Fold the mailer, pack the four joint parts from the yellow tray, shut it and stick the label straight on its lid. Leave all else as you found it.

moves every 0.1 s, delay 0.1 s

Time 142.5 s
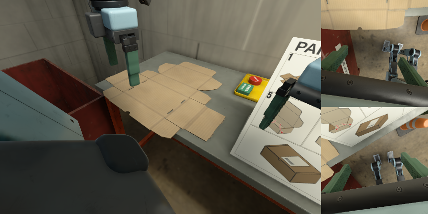C541 R556549285500600500556500417110e582506213 L479539332501600500556500417110e403498328 E556541

hold
R500498500 L500498500
R500493500e501501502 L500494500e499495500
R499487500e501499503 L499488500e499489501
R499483500e500494502 L499483500e499483501
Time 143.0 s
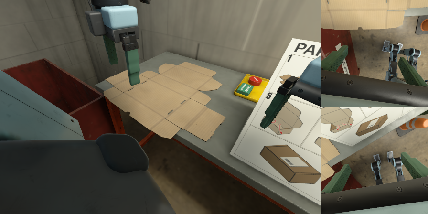C541 R557548285500600500556500417110e583508213 L479538332501600500556500417110e403499328 E556541

R500479499e499489501 L500478499e499479499
R500474500e497486502 L500474499e500477497
R500476500500500499500e497486502 L500476500e500478498
R500479500e498485501 L500479501500500499500e499479499
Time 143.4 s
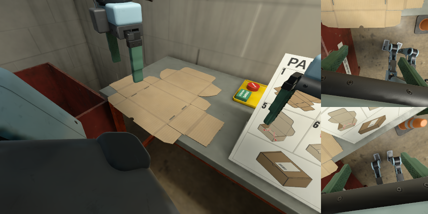C541 R558547287500600500556500417110e584512216 L481537333501600500556500417110e405499329 E556541

R500479500e498483500 L500479500e499478499
R500478500e497482500 L500478500e500477499
R500476500e497481500 L500476500e501476498
R500477500e497482500 L500477500e501477498
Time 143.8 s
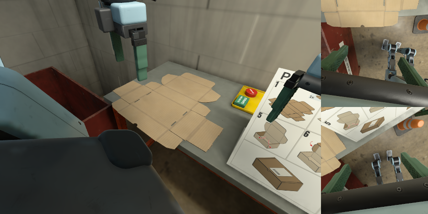C541 R561547288501600500556500417110e585514217 L483537334502600500556499417110e407499330 E556541

R500479500e497482499 L500479500e500478499
R500479500e497482499 L500479500e500478499
R500478500e497481500 L500478500e500477499
R500478500e497480499 L500478500501500500500e500476499
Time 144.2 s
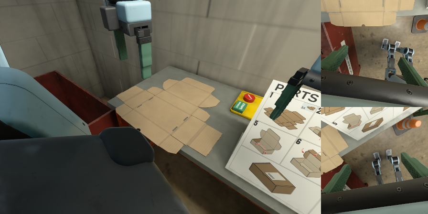C541 R563547289501600500556500417110e586516219 L485537336502600500556499417110e409499330 E556541

R500478500e497480499 L500478500e500476499
R500478500e496480499 L500478500e500475498
R500479500e496481499 L500478500e500476498
R500480500e496482499 L500480500e500477499
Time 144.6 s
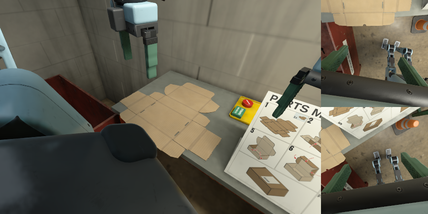C541 R565548291501600500556500417110e587517221 L488538338502600501556500417110e411499331 E556541

R501484501e497484499 L501484500e500477500
R501490501e498487498 L501490500499500500500e500480501
R501498500500500501500e499496499 L501497501499500501500e501490502
hold
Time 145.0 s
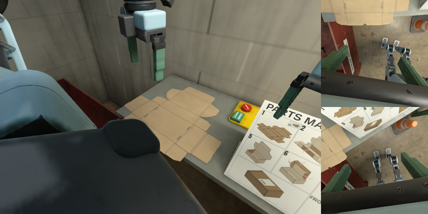C541 R569551294501600500556500417110e589520222 L492542340501600500556499417110e415499334 E556541

R500501500
hold
hold
hold
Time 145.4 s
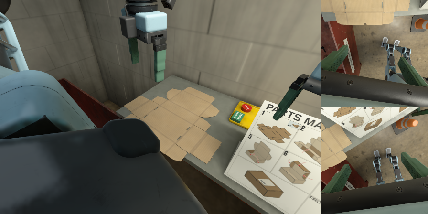C541 R569552294500600500556500417110e589521222 L492542340501600500556500417110e415498334 E556541

E490500
E467500
E435499
E402499
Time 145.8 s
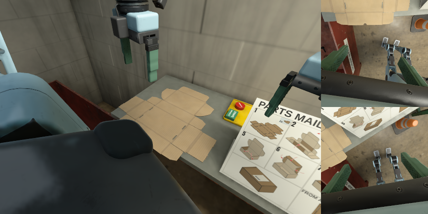C541 R565552298500600500562500422110e589520229 L484542339501600500562500421110e408498328 E552541

E375498
E358498
E354498
E361499
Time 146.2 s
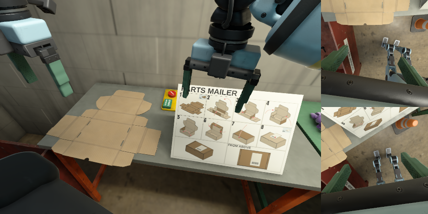C540 R522552322500600500593500463110e578521274 L432542317501600501593500463110e372498268 E522540

E381499
E411499
E447499
hold
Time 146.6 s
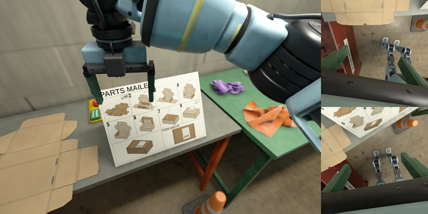C540 R476552321500600500599500512110e549521306 L399542274500600501599500512110e370498203 E493540

hold
hold
hold
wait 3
B500502501
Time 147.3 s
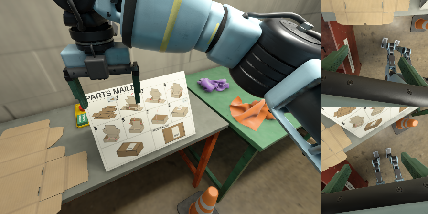C540 R471552320500600500598500517110e544521308 L397542268500600501598500517110e371498196 E490540

B501506503
B501510506
B501515509
B501519511
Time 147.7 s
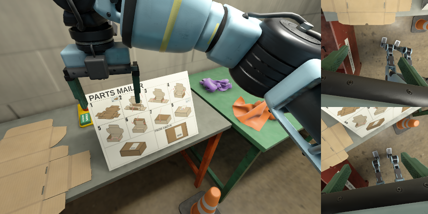C540 R471552320500600500598500517110e545521308 L397542268500600501598500517110e372498196 E490540

B502523513
B502526515
B503529517
B503531519
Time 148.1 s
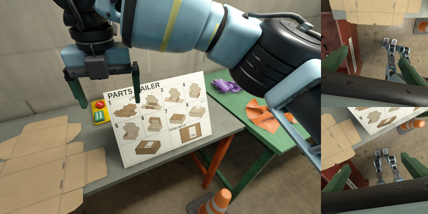C540 R471552320500600500598500517110e546521308 L397542268500600501598500517110e373498197 E490540

B503533520
B502535521
B503537522
B503538522
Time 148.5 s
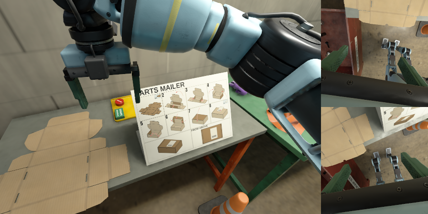C540 R471552320500600500598500517110e547521308 L397542268500600501598500517110e373498197 E490540

B503539523
B503538523
B503538522
B503537521
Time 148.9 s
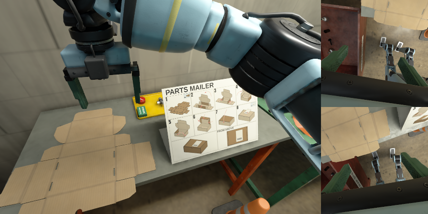C540 R471552320500600500598500517110e547521308 L397542268500600501598500517110e373498197 E490540

B503535521
B502533520
B502531518
B502528516
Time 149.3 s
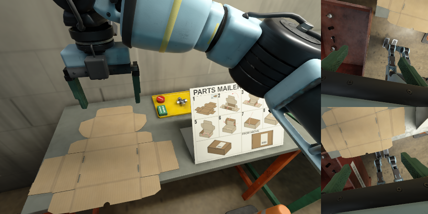C540 R471552320500600500598500517110e547521308 L397542268500600501599500517110e373498197 E490540

B502525515
B502522513
B502518511
B502513508
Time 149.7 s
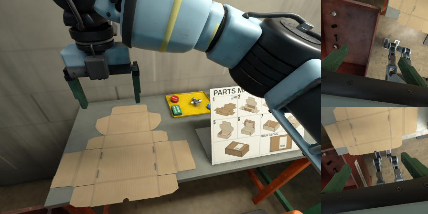C540 R471552320500600500598500517110e546521308 L397542268500600501599500517110e373498196 E490540

B501509505
B500505503
hold
hold
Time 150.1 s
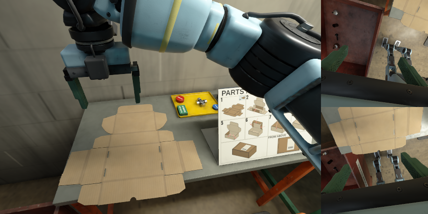C540 R471552320500600500598500517110e545521308 L397542268500600501599500517110e372498196 E490540

hold
R500500501
hold
hold
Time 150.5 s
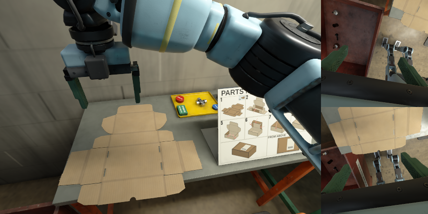C540 R471552320500600500598500517110e544521308 L397542268500600501598500517110e371498196 E490540

hold
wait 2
R499500499499501501500
R497501497498501502500
R495502495497502503500
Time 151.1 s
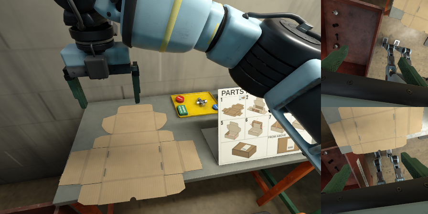C540 R471552320499600500599501517110e544521308 L397542268500600501598500517110e371498196 E490540

R493502493496504505500e504499501
R490501490494505506500e504498501
R488501488493506508500e504500502
R486501486491508509500e506503502
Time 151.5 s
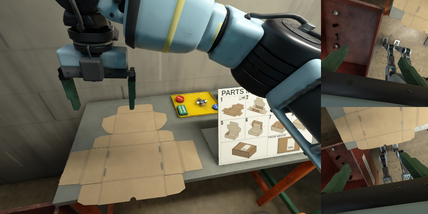C540 R467552316491599493599510510110e545521309 L397542268500600501598500517110e371498196 E490540

R485499484489509510500e506505503
R483497481486510510500e507504502
R482496479484512510500e506506503
R481490478482514511500e508502502
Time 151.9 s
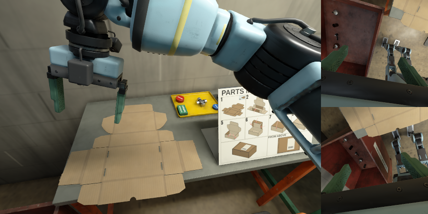C540 R460552308475594478597524493110e548522310 L397541268500600501598500517110e371498196 E490540

R480489477479516511500e510505503
R480482477476517511500e510505503
R481484478472518509500e511510504
R480474479470519509500e510506503
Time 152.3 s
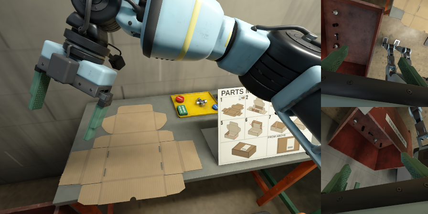C540 R452546299453578458587531461110e551525311 L397542268500600501598500517110e371498196 E490540

R482473482467520507500e512506503
R483468487464520506500e512508503
R485464492462521505500e512507503
R486464499459521503500e513510503
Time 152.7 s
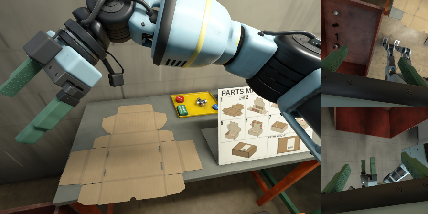C540 R444533292431547444567510426110e556526312 L397542268500600501598500517110e371498196 E490540

R488464506455521501500e512510503
R490464514453520500500e514508502
R493467522451520499500e514508502
R495472529449519498500e513511502
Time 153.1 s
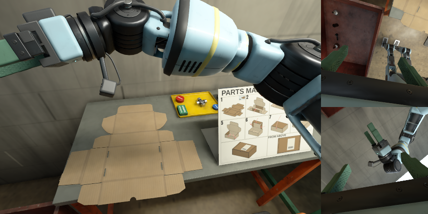C540 R439517295414509450542456420110e561529313 L397542268500600501598500517110e371498196 E490540

R498480536447519497500e513511502
R501488541446518497500e514509501
R504497546445518496500e513509501
R507506548446517496500
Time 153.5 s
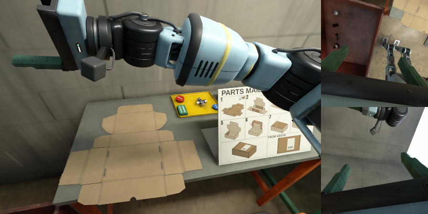C540 R439510311403484480521407469110e567533313 L397542268500600501598500517110e371498196 E490540

R510518549445518496500
R513526546445518496500
R516537542447518496500
R520545537448519495500
